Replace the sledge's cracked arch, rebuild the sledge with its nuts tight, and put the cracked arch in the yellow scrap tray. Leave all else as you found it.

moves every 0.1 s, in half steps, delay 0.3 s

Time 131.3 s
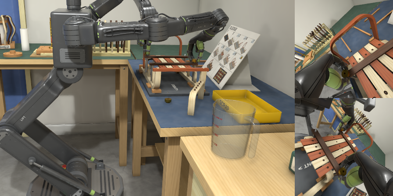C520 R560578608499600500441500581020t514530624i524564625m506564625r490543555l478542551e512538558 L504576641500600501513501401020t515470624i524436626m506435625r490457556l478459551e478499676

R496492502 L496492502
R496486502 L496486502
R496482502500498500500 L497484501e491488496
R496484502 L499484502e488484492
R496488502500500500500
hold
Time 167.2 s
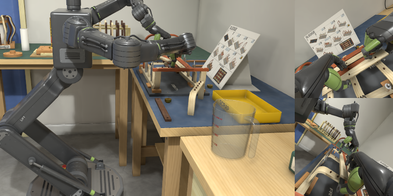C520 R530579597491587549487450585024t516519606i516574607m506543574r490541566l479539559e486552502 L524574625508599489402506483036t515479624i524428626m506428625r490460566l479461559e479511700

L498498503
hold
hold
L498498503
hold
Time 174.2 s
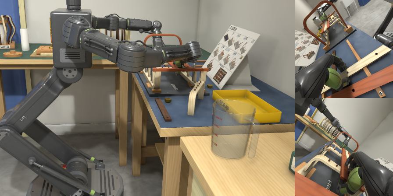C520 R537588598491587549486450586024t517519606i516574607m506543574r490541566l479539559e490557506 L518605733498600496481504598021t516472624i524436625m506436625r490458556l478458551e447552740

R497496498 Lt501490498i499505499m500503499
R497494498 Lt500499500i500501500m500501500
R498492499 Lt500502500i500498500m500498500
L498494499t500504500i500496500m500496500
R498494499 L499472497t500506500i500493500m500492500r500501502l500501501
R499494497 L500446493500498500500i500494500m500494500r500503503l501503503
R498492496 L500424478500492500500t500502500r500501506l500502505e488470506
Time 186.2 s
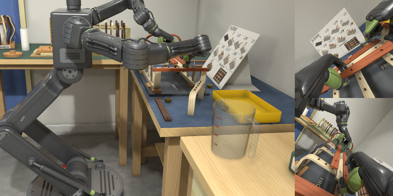C520 R545580595491586550486450585024t517519606i516574607m506543574r490541566l479539559e494555510 L530576632510600502402510483021t515472625i524436626m506436625r490459557l479459552e481515700

hold
L499496502
L502494501498502499500
R498502503 L511484495500518500500e495496507
R498504503 L521470490500538500500e491496513
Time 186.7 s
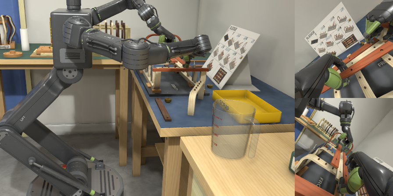C520 R545580595491586550486450585024t517519606i516574607m506543574r490541566l479539559e494555510 L529575632503600501401503483021t515471625i524436626m506436625r490457556l478458551e481515700

R497506501 L529454493500554500500
R497506501 L532444503498562499500
R498506503 L532442520498566499500
R498506503 L528442541498564499500
R499506502 L516444565500558500500
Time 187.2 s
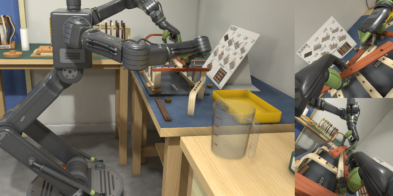C520 R545582595491586550487450585024t517519606i516574607m506543574r490541566l479539559e494556510 L536566630503600499402503521021t515471625i524436626m506436625r490457556l478458551e478516706

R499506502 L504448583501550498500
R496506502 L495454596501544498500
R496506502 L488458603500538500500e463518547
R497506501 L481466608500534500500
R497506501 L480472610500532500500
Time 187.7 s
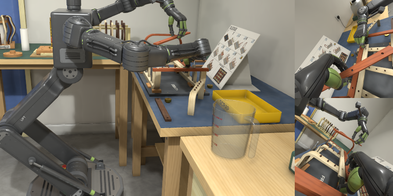C520 R545584595491586550487450585024t517519606i516574607m506543574r490541566l479539559e494557510 L540552648502600498425503566021t515471625i524436626m506435625r490457556l478458551e471523719

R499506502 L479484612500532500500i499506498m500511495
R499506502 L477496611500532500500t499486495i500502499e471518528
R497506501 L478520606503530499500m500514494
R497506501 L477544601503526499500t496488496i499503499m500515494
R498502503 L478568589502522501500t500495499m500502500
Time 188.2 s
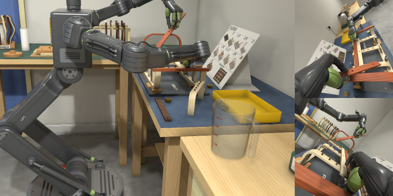C520 R545587595491586550486450585024t517519606i516574607m506543574r490541566l479539559e494558510 L535547678501600496448504585011t518465623i523445623m506434626r490457556l478458551e462528730

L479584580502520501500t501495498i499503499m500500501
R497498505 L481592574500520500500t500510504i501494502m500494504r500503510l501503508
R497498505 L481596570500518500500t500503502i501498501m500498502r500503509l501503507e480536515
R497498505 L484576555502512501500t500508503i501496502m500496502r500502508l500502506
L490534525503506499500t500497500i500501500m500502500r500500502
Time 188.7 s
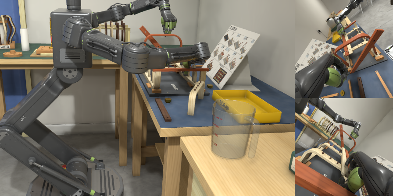C520 R545588596491586549487450585024t517519606i516574607m506543574r490541566l479539559e494559510 L530563700500600497466503594000t516455620i522446623m506445622r490457556l478458551e456537736

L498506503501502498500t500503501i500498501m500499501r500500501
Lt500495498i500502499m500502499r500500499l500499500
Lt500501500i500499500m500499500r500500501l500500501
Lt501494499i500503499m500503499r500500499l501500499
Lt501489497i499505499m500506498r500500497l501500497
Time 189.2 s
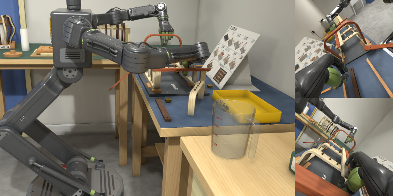C520 R545588597491586549486450585024t517519606i516574607m506543574r490541566l479539559e494558511 L528576710500600497473503596004t515461623i523442625m506443625r490460565l478461559e452543738

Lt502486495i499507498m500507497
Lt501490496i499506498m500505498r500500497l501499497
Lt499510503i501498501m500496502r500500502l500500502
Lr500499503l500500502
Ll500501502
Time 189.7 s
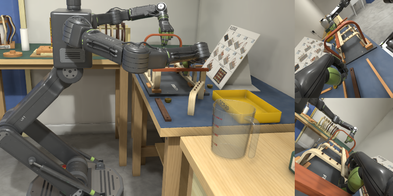C520 R545588597491586549486450585024t517519606i516574607m506543574r490541566l479539559e494558511 L528576710500600497473503596000t516454621i523445624m506447623r490460562l479461556e452543738

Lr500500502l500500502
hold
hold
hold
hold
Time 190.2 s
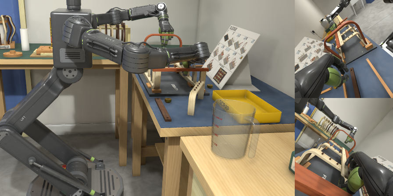C520 R545588597491586549486450585024t517519606i516574607m506543574r490541566l479539559e494558511 L528576709500600497473503596006t515464624i524443625m506443625r490460566l479461559e452543738

hold
L492496497t500501500i500499500m500499500
L470484484506494502500t500513500i500487500m500487500
L444470469511486502500t500515500i500484500m500485500
L420458455514482505500t500512500m500488500
L405452447517478507500
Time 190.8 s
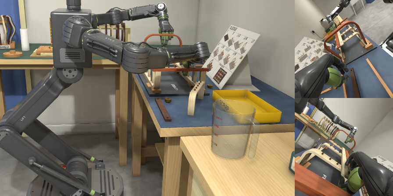C520 R545588597491586549487450585024t517519606i516574607m506543574r490541566l479539559e494558511 L527576709500600498473502596008t515465624i524442625m506442625r490460566l479461560e450542739

L402450445518476510500i500499500
L402452445518476510500e460474509
L402452445516478511500e471470504
L400450444515478513500
L402452445515476513500
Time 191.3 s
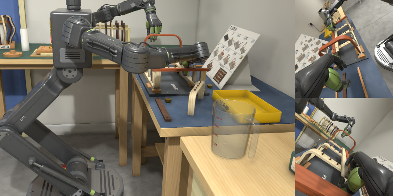C520 R544588597491586549486450585024t517519606i516574607m506543574r490541566l479539559e494558511 L504565697494599512455486588037t515479625i524427625m506427625r490460566l479461560e435537745

L410454448514478512500
L427462457510482510500
L445472470509488508500
L470484484503494507500
L489494495501498503500
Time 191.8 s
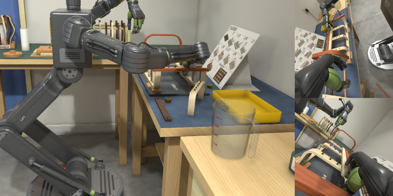C520 R545588597491586549486450585024t517519606i516574607m506543574r490541566l479539559e494559511 L478552683481595524440469574037t515479625i524427625m506427625r490460566l479461560e433530744

L498498499
hold
R498496499 L500498500500498500500t500502500i500498500m500498500
R498490492 L509496504497490498500
R501478484 L523492509495480497500i500499500m500499500
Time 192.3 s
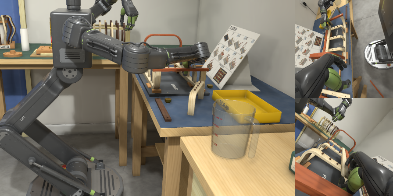C520 R545588597491586549486450585024t517519606i516574607m506543574r490541566l479539559e494559511 L473550681477594526438466570037t515479625i524427625m506427625r490460566l479461560e434528743

R501462488 L534490514493468493500
R499448494 L542490517492462490500
R493438495498500499500 L547490520494458488500
R487432491494502498500 L548488518494456488500e496494499
R468426469487508498500 L548488518495456487500
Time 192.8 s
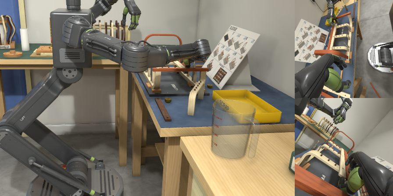C520 R545582595491586550487450585024t517519606i516574607m506543574r490541566l479539559e494556510 L479548682477596518425471559040t515481625i524426625m506425625r490460566l479461560e433529743

R449424448478514497500e454446447 L546488517496458485500
R434426433472518498500e439444441 L546488514497458486500
R431436431471520500500e435456446 L545488516497456486500
R431444428468522500500e438466455 L546490517500456486500
R432446429468520500500e446472465 L547488516500458486500
